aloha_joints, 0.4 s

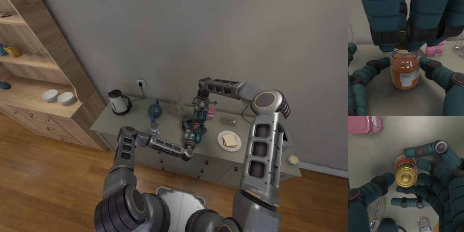R joints 4 64 28 73 -51 63 -149, 799 -15 1004, -2 1 -100, -98 -18 2, 55, tips 0 -42 231, 37 35 234, 0 41 235, -37 35 233. L joints 40 101 39 110 -30 -81 20, 791 -16 920, 98 -9 -16, -9 -100 -1, 63, tips 0 45 231, 37 -125 232, 0 -47 234, -37 -125 232. Torso joints 232. Camera 53 18 1927, 60 14 -79, 23 -97 0
[0.702, 1.765, 0.674, 1.912, -0.527, -1.415, 0.343, 0.31, 0.000, 0.045, 0.231, 0.037, -0.125, 0.232, 0.000, -0.047, 0.234, -0.037, -0.125, 0.232, 0.066, 1.117, 0.485, 1.282, -0.892, 1.096, -2.592, 0.27, 0.000, -0.042, 0.231, 0.037, 0.035, 0.234, 0.000, 0.041, 0.235, -0.037, 0.035, 0.233, 0.232]

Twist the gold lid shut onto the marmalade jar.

[0.702, 1.766, 0.674, 1.911, -0.527, -1.414, 0.344, 0.24, 0.000, 0.021, 0.225, 0.037, -0.125, 0.232, 0.000, -0.008, 0.222, -0.037, -0.125, 0.232, 0.067, 1.121, 0.477, 1.292, -0.903, 1.075, -2.582, 0.20, 0.000, -0.037, 0.230, 0.037, 0.036, 0.234, 0.000, 0.033, 0.233, -0.037, 0.035, 0.234, 0.232]
